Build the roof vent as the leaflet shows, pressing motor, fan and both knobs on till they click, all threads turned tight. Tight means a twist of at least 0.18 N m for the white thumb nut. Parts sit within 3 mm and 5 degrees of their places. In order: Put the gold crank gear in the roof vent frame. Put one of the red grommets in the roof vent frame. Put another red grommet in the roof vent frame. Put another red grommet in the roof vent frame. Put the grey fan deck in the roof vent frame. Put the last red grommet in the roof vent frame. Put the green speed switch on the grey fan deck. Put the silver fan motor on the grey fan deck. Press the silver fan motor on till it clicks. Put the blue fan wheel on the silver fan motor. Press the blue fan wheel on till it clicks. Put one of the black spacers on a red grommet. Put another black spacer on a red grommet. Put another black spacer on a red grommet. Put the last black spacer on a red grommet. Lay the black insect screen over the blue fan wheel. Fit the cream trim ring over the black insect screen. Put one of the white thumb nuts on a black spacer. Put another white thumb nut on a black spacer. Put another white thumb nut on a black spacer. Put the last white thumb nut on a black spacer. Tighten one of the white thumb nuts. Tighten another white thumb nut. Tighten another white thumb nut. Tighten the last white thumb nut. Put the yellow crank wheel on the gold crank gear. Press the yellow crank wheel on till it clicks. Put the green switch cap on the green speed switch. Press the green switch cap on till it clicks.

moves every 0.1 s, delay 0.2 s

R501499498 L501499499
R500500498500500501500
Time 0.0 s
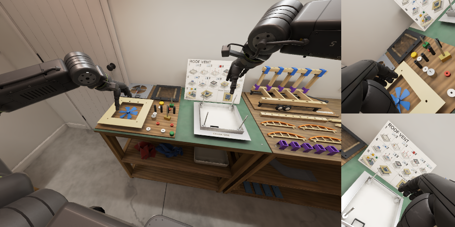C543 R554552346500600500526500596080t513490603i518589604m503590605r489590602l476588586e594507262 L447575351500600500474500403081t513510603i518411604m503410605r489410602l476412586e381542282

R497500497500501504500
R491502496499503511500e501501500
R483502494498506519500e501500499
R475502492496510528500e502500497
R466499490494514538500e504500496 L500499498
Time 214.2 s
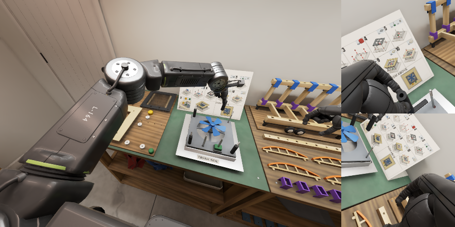C543 R627579317500600500475500597024t513514605i513565606m505537562r492533556l482532550e626549222 L569582361533594486461500408004t513473604i513449606m506463557r492466551l482466545e474538317

L514513499e521523494
hold
hold
hold
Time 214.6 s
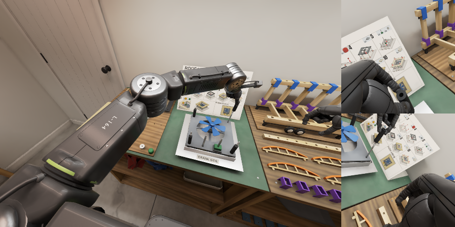C543 R626579317500600500475500597024t513514605i513565606m505537562r492533556l482532550e626549222 L578585360533593486461500408004t513473604i513449606m506463557r492466551l482466545e484544315

hold
hold
hold
L497499499
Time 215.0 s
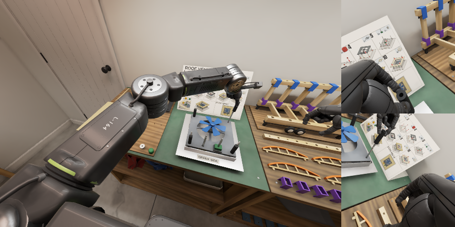C543 R626579317500600500475500597024t513514605i513565606m505537562r492533556l482532550e626549222 L578585360533593486461500408004t513473604i513449606m506463557r492466551l482466545e484545315

L496499499
hold
hold
hold
hold
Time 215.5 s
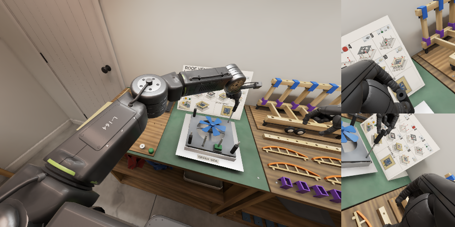C543 R626579317500600500475500597024t513514605i513565606m505537562r492533556l482532550e626549222 L578585360533593487461500408004t513473604i513449606m506463557r492466551l482466545e483545315

L499500498501500500500
L499500498502500499500
L499501498503500499500e499506501
L499502498e499508501
L498505499e500510501
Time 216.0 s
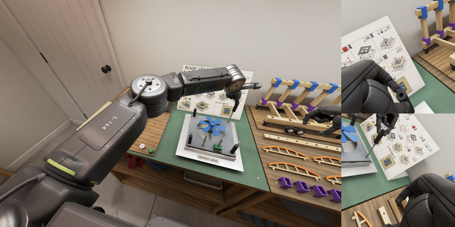C543 R626579317500600500475500597024t513514605i513565606m505537562r492533556l482532550e626549222 L578585360534593488461502408004t513473604i513449606m506463557r492466551l482466545e483545315

L498506499
L498506499
hold
hold
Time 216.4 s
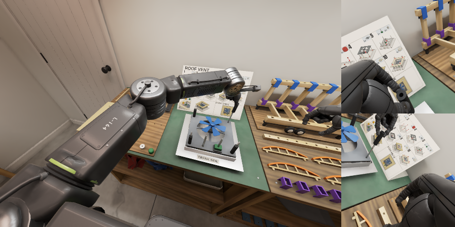C543 R626579317500600500475500597024t513514605i513565606m505537562r492533556l482532550e626549222 L578587360534593489461503408004t513473604i513449606m506463557r492466551l482466545e482547316

hold
L498500499
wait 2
L498510499
L498521498
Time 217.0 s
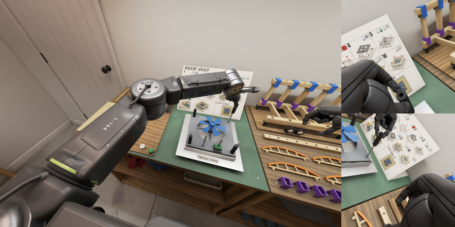C543 R626579317500600500475500597024t513514605i513565606m505537562r492533556l482532550e626549222 L578588360534593489461503408004t513473604i513449606m506463557r492466551l482466545e482548316

L498535498e502526501
L499542499t501495499e504531499
Re500499502 L498543499
L499537499
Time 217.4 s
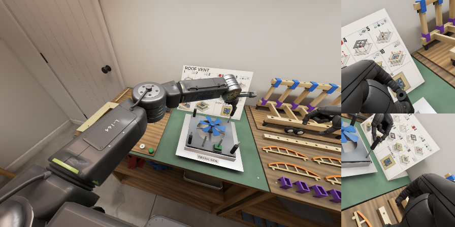C543 R626579317500600500475500597024t513514605i513565606m505537562r492533556l482532550e626549222 L578596360534593489461503408004t513473604i513449606m506463557r492466551l482466545e482553316

L498524498
L498513498
hold
hold
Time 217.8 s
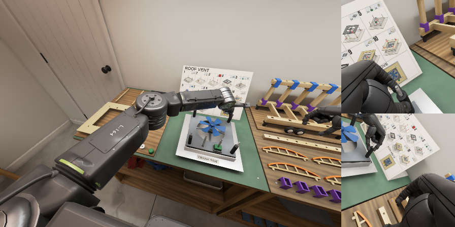C543 R626579317500600500475500597024t513514605i513565606m505537562r492533556l482532550e626549222 L578606360534593489461503408004t514473604i513449606m506463557r492466551l482466545e483558316

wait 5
L499499498
hold
hold
Lt500498499i500503499
L499498498t500501500i500501500
L499497498i500499500
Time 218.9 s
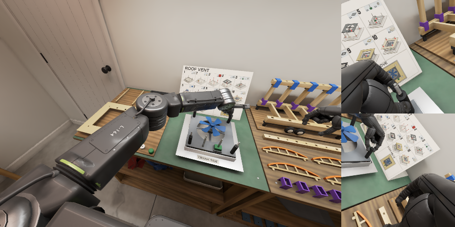C543 R626579317500600500475500597024t513514605i513565606m505537562r492533556l482532550e626549222 L578607360534593489461503408004t514473604i513449606m506463557r492466551l482466545e483559316

L498495499t500502500i500498500
L498486499t500502500i500498500
L496476500t500503500i500497500
L488465503501499500500t500506500i500493500m500500502r500500502l500500501
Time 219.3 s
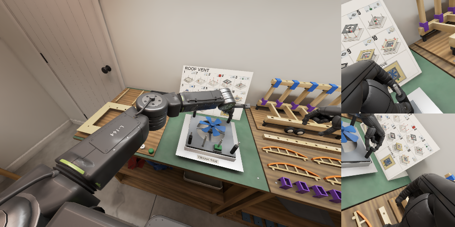C543 R626579317500600500475500597024t513514605i513565606m505537562r492533556l482532550e626549222 L578606360534593489461503408007t513475604i513447606m506463557r492466551l482466545e483559316

L477460507
L458466515500498501500
L441476523500498502500m500500504r500500502l500500501
L429486528500498503500l500500501e443492517
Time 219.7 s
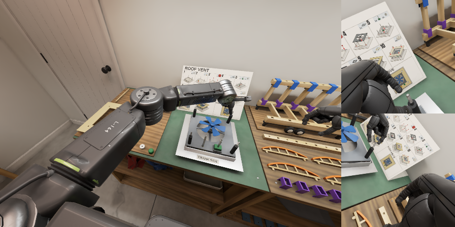C543 R626579317500600500475500597024t513514605i513565606m505537562r492533556l482532550e626549222 L574596361534594490462504408015t513480604i513441606m506463558r492466552l482466546e480555317

L423490530500498504500r500500502l500500501e441493514
L422492530500497504500r500501502l501501503e440493509
L422493530500497504500e442494505
L422493531500497504500
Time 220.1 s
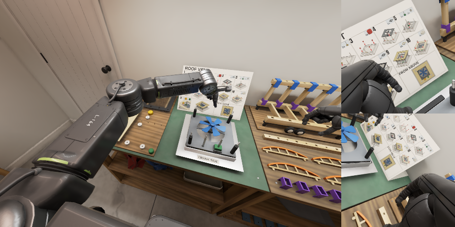C543 R627579317500600500475500597024t513514605i513565606m505537562r492533556l482532550e626549222 L551591371531595491465503407016t513481604i513440606m506464562r492466554l482466548e458550323

L422493531500497504500
L421492531500497503500
L422492530500497503500e453499494
L422493531500497503500e458498493
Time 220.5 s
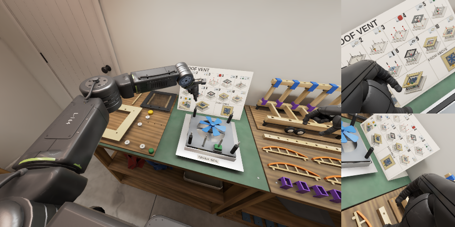C543 R627579317500600500475500597024t513514605i513565606m505537562r492533556l482532550e626549222 L530589380528596492467502406016t513481604i513440606m506464562r492467555l482467550e445549324

L422492531500497504500
L422492531501497504500
L423492530501497504500
L426493528
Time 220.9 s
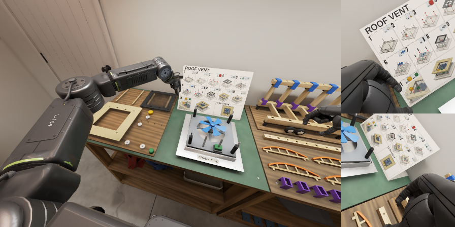C543 R627579317500600500475500597024t513514605i513565606m505537562r492533556l482532550e626549222 L506587390525597493470501405016t513481604i513440606m506464562r492467555l482467550e431549322

L432494526500498503500
L444495521500498503500e488500495
L458496516e495498498
L474497509e497497498
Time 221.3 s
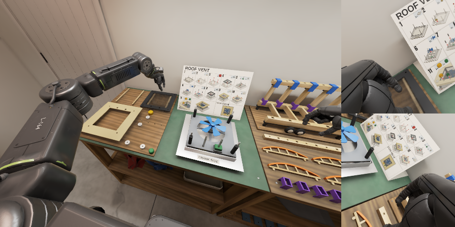C543 R627579317500600500475500597024t513514605i513565606m505537562r492533556l482532550e627549222 L484585399522597494473501404016t513481604i513440606m506464562r492467555l482467550e422550319

hold
hold
hold
hold
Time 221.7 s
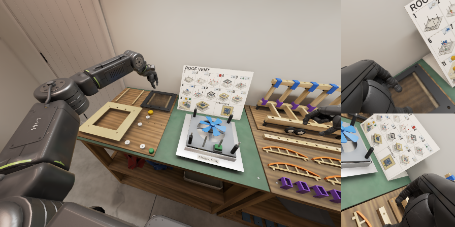C543 R627579317500600500475500597024t513514605i513565606m505537562r492533556l482532550e627549222 L476584402521598494474500404016t513481604i513440606m506464562r492467555l482467550e420549318

hold
hold
hold
L500500499
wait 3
B500501500
L499499499 B502508500
B506522500
B511538500
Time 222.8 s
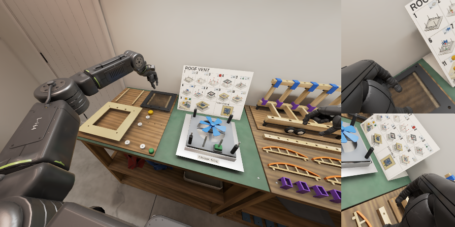C543 R627579317500600500475500597024t513514605i513565606m505537562r492533556l482532550e626549222 L476584402520598495474500404016t513481604i513440606m506464562r492467555l482467550e420549319

B514549500
R493497503500500499500 B516555500
B516555499
B514550499
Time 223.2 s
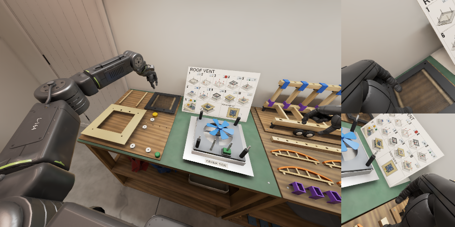C543 R626579317500600500475500597024t513514605i513565606m505537562r492533556l482532550e625549224 L474584403520598495474500404016t513481604i513440606m506464562r492467555l482467550e419549319

B511538500
B507523500
hold
hold
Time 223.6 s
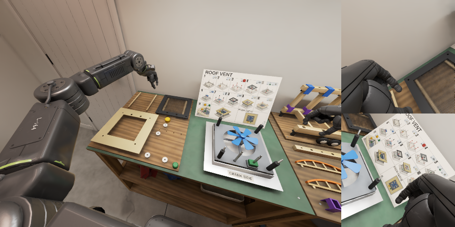C543 R627578316501600500475501597024t513514605i513565606m505537562r492533556l482532550e628549221 L476585402521598494474500404016t513481604i513440606m506464562r492467555l482467550e422549318

hold
hold
hold
hold
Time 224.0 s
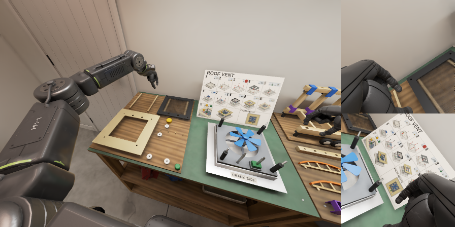C543 R627579316500600500475500597024t513514605i513565606m505537562r492533556l482532550e626549222 L476584402520598495474500404016t513481604i513440606m506464562r492467555l482467550e419549319

hold
hold
hold
R489499505500501501500t500496500i500504500 L499510498t500504500i500497499
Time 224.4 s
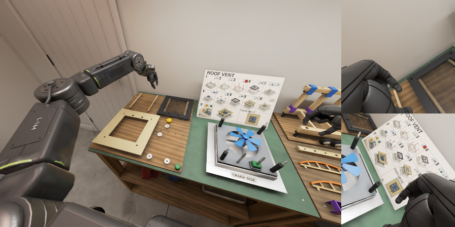C543 R627579317500600500475500597024t513514605i513565606m505537562r492533556l482532550e627549222 L476584402520598494474500404016t513481604i513440606m506464562r492467555l482467550e420549318

R475499512500503501500t500490500i500510500 L498524499t500510500i500491499
R456499523500505502500t500489500i500511500 L498543500t500515500i500486500
R441499530500507503500 L498558501t500514500i500487500
R430499536500509503500 L498566500
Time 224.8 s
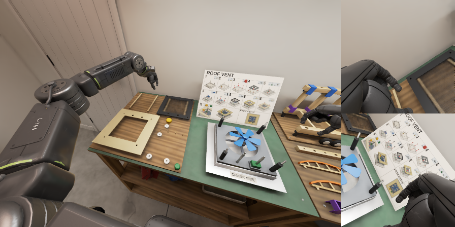C543 R623579319500600500476500597033t513508605i513571606m505537562r492533556l482532550e626549225 L475588402520598495474500404025t513486604i513435605m506463562r492467555l482467550e420551319

R424499539500509504500e491489545 L497567500e505528501
R421499541501510504500i500501500e487486551 L498557499
R420499541501510505500 L498544498i500499500
R420499541501510505500 L499527498
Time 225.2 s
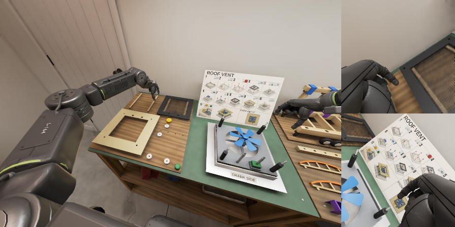C543 R602579330496600499485500599041t513502605i513576606m505537562r492533556l482532550e624546237 L475608403520598494474500404041t513498604i513424605m506463562r492467555l482467550e420560319

R420500541501510505500 L499514498
R421503542501510504500e466490563
R422506544501511504500e459491564
R425513546501511505500e453494563
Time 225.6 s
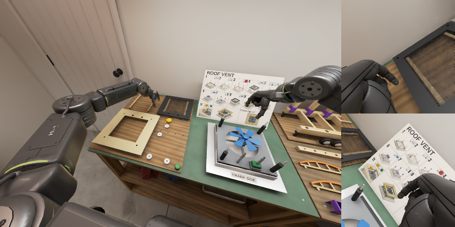C543 R581579342492600500495500600042t513502605i513577606m505537562r492533556l482532550e619543251 L475617403520598494474500404042t513498604i513423605m506463562r492467555l482467550e421563318

R429521549501511505500
R437531551501511505500
R445541553501511505500
R455551554501511505500
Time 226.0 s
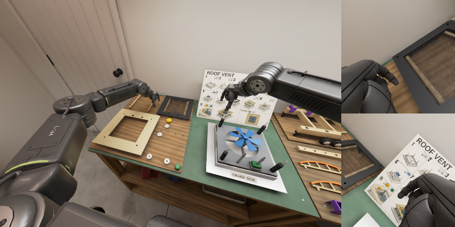C543 R557582356488599501506500600042t513502605i513577606m505537562r492533556l482532550e606540270 L475617403520598495474500404042t513498604i513423605m506463562r492467555l482467550e421563318

R463559553501511504500
R470561550502510504500
R476560545502509503500
R484552532502507502500e449534518
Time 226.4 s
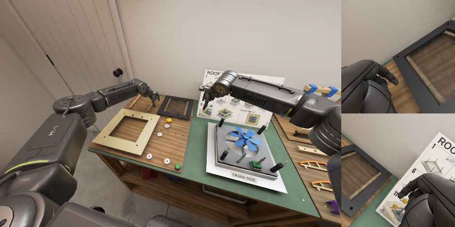C543 R541596373483598502517501598042t513502605i513577606m505537562r492533556l482532550e588548286 L475617402520598495474500404042t513498604i513423605m506463562r492467555l482467550e421563318

R491543519e463526510
R498528508
hold
hold
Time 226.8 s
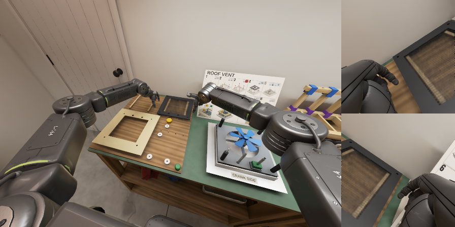C543 R534613385480598505525501597042t513502605i513577606m505537562r492533556l482532550e572559293 L475617402520598495474500404042t513498604i513423605m506463562r492467555l482467550e421563318

hold
hold
hold
hold
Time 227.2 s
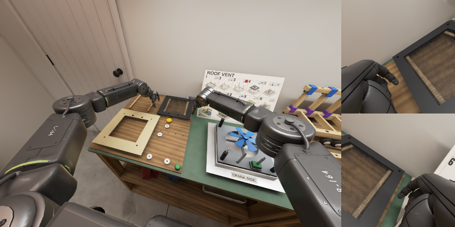C543 R534617386480598506526500597042t513502605i513577606m505537562r492533556l482532550e570561293 L475617402520598495474500404042t513498604i513423605m506463562r492467555l482467550e421563318

hold
R502498497500500501500 L502498498
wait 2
R501499498
hold
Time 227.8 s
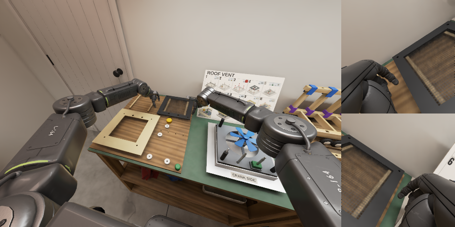C543 R535617386480598506526500597042t513502605i513577606m505537562r492533556l482532550e570561293 L475617402520598494474500404042t513498604i513423605m506463562r492467555l482467550e421563318

hold
R500507498 L501506498
R501515498500501500500 L501515498
R500524498 L501524498
R500529498 L500529498501500501500
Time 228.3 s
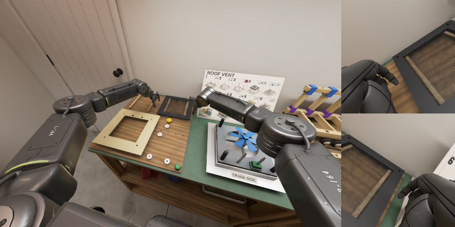C543 R535619386480598506526500597042t513502605i513577606m505537562r492533556l482532550e570562293 L476619402520598494474500404042t513498604i513423605m506463562r492467555l482467550e422564318

R500529498 L500528498
R500524498 L501524498
R500516498 L501515498
L502508497500500500500
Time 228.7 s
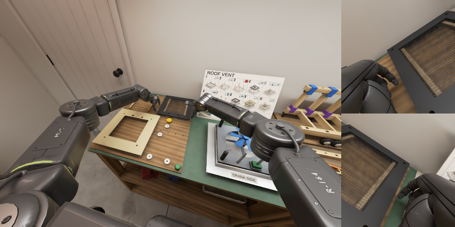C543 R534627386480598505527500596042t513502605i513577606m505537562r492533556l482532550e567567293 L475627402520598495474500404042t513498604i513423605m506463562r492467555l482467550e423568318

L501502498
hold
R501499498
hold
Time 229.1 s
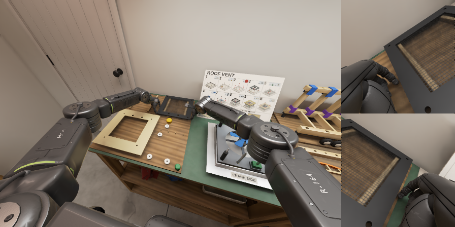C543 R534630386480598506527500596042t513502605i513577606m505537562r492533556l482532550e566569293 L476630402520598495474500404042t513498604i513423605m506463562r492467555l482467550e424569318

hold
R499498498 L502499498
R498498498 L504498497
R496498499500499499500 L505498497
R496498499 L506498497
R496499499 L506499497
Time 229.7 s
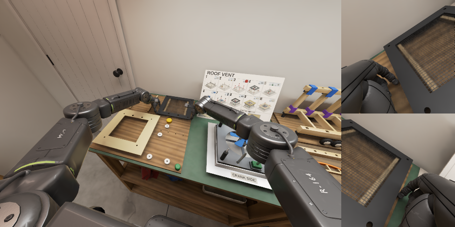C543 R534630386480598506527500596042t513502605i513577606m505537562r492533556l482532550e566569293 L476630402520598495474500404042t513498604i513423605m506463562r492467555l482467550e424569318

R496497499500500500500i500499500 L505497497
R496489497t501507500i501493500m500500499r500500499l500500499 L504489495
R497478493t502513500i502487500m500500497r500500497l501500498 L503478492
R496468480t503516500i502485500e527477497 L501469479
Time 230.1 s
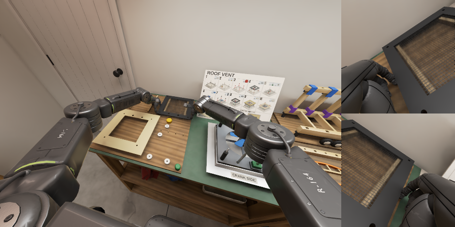C543 R533629387481598505526500596041t511503605i512576605m505537562r492533556l482532550e565568293 L477629402520598495474500404042t511498604i512423605m506463562r492467555l482467550e425569318

R494464464t502508500i502492500m500500497l501501498e539470494 L500464464
R493462450t501500500i501499500m500500497r500500498l501500498 L498462450500500499500t505499501e457477483
R492463441t501495500i501503500r500500498 L497462441t506499501e455477479
R492464437t501493500i501504500m500500497r500500498l500500498 L497463437t507499501i502499501
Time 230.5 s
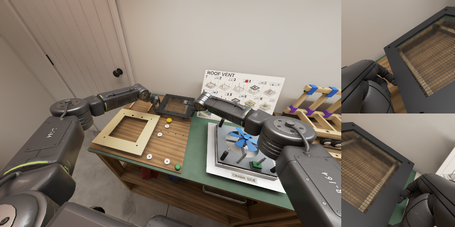C543 R532619379481598506527499596025t511514605i511567605m505537559r492533553l483533548e575560291 L476620394519598495474500403042t509499604i511424605m506463562r492467555l482467550e415563315

R492465436t502493500i502504500r500501498 L497464436
R493465436t502494500i502503500m501500500r500501499l500501499 L497464436t508499500i503499500
R494465436i502503500m500500502r500501500l500501500 L498464436t505498500i502503500
R498465435t502496500r500500501l500500501e530476478 L503465435t503496500i501505500m500500498r500500498l500500498
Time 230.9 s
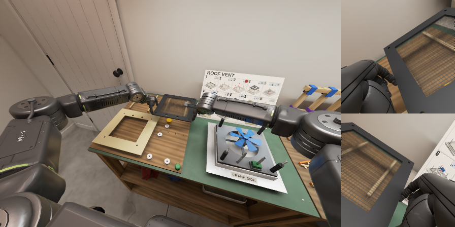C543 R530609361481598506527499596033t510508604i511572605m505537556r492534550l482533546e589552286 L475609376520598495474501403042t510498605i512423606m506463562r492467555l482467550e401557307

R504466435m500500502r500500502l500500502e529475476 L508466435t502495500i501505500m500500497
R513469437m500500502e532476471 L517469436r500500497l500500498
R523472439t503498500r500500502e535473464 L527471438i502502500m500500498l500500498
R534477444e537475457 L537477442t503499501i502500501r500499499
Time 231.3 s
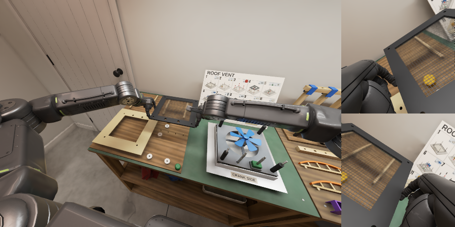C543 R530599344481598506527499596036t510506604i511574605m505537558r492534552l482533547e596546281 L475599359520598496474501403039t510496604i511426605m506463560r492467554l482467548e395555301

R543481448t503498500i502501500m500500501l500500501e541483449 L547481448
R551486455e543493442 L555486455i502500500l500500501e537487531
R557490461e542502436 L561490461t503500500m500500501e549478537
R561494467i502501501e539509432 L565494466t503498500i502502500e560469538
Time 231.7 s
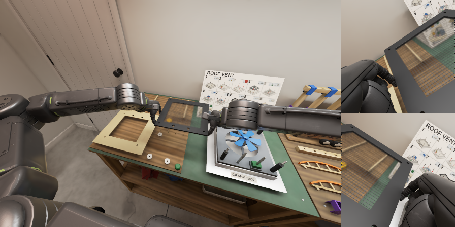C543 R543592326481598506527499596038t510505604i511574605m505537560r492534553l482534548e611539264 L488592341520598495475501403038t510496605i511426606m506463558r492466552l482467547e398551305

R563497471 L568496470t503499500i502501500e568459534
R565499473 L569498472e575452528
R565499475 L569498473t503500500i502500500e580451520
R565499475m500500501 L568499474t503501500e583453512
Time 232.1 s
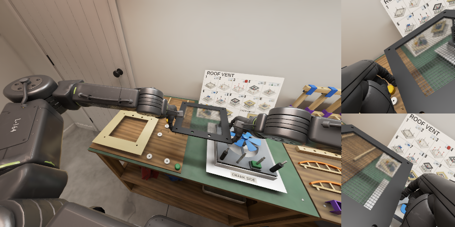C543 R562591317480598506527500596038t510505604i510575605m505537560r492534553l482534548e622542242 L507591332520598495474500403038t510495604i511426605m506463559r492466552l482467548e416541316

R565499475 L568499475r500500501e583462506
R565499475 L568499475i502500501e581472501
R564499476 L567499475m500500501e580476494
R561499477 L565499476l500500501e575483491
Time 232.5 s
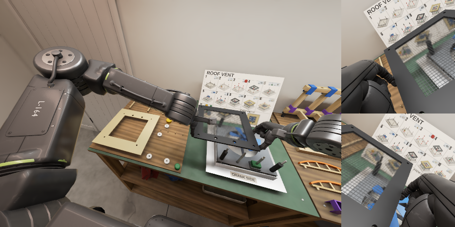C543 R580590311480598505527500596038t510505604i510575605m505537561r492534553l482534548e626547226 L525591325520598495474500403038t510496604i511426605m506463559r492466553l482467548e435530319

R556500479 L560500477e567492490
R543505483 L547505482e552500492
R529510488 L532510487
R514509493 L517510492
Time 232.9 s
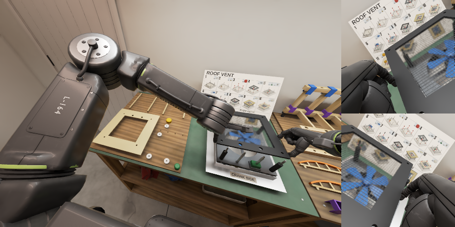C543 R601591303480598505527500596038t510505604i510575605m505537561r492534553l482534548e625554206 L546591318519598495474500403039t510496604i510426606m506463560r492466553l482467549e461524317

hold
Li502499500
hold
R498500499
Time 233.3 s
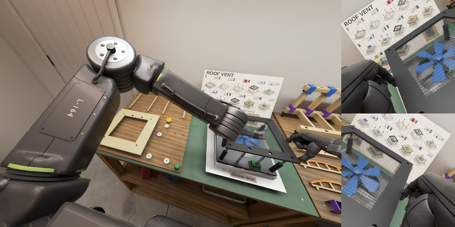C543 R605593302480598505526500596038t510505604i510575605m505537561r492534553l482534548e625555203 L550594317520598495474500403039t510496604i510426606m506463560r492466553l482467549e466525316

L501499498500500500500
hold
hold
R497501500501499500500 L500500499501500500500
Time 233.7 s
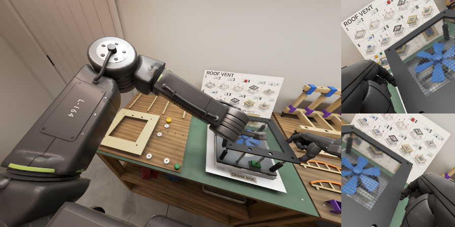C543 R605593302480598505527500596038t510505604i510575605m505537561r492534553l482534548e625555203 L551594317520598495475500403039t510496604i510425605m506463560r492466553l482467549e467525316

R496503500503499500500 L500501499503500499500
R496505500504499500500 L500502499504500499500
R496506500505499500500 L500503499505501499500
R496506501505499500500 L499503499505500500500
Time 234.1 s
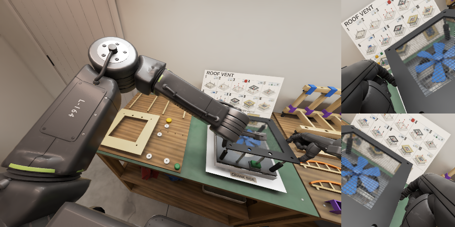C543 R605594302480598507526498596038t510505604i510575605m505537561r492534553l482534548e624556203 L551594317520598497475502403039t510496604i511425605m506463560r492466553l482467549e467525316

R496505501505499500500 L499503500505500500500
hold
hold
hold
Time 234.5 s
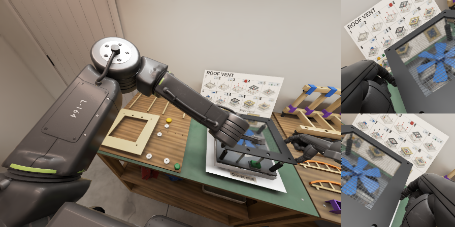C543 R605596303480597512526493596038t510505604i510575605m505537561r492534553l482534548e624557201 L550595317520598501475506403039t510496604i511425605m506463560r492466553l482467549e468525316

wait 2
R496500499501500500500 L500500498
R496501499 L500501497501500499500
R496503499 L500503497
R497505499 L500505497
